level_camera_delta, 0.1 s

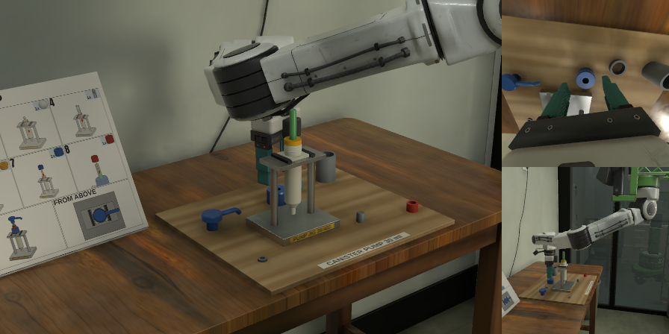R 40 593 1458, 0 100 0, 61 0 79, 61. Base. Camera 663, -1 37 93, 100 1 0

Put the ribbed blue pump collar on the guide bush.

R500508500500501500500 B500500500
